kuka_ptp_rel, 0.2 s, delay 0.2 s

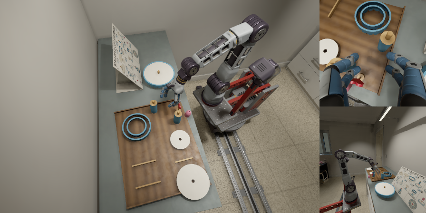R joints -1 -15 127 7 36 76, 744 30 127, 52 9 -85, 18 -98 0, 64, tips 18 -40 147, 18 40 146, -18 40 147, -18 -39 147. Torso joints 207. Base. Camera 1014 509 1001, -20 -46 -87, -91 42 -1

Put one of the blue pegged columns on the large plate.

PTP_REL {A1 1.66, A2 0.52, A3 -0.04, A4 2.25, A5 -1.12, A6 -3.14}
GRIP(63.9)
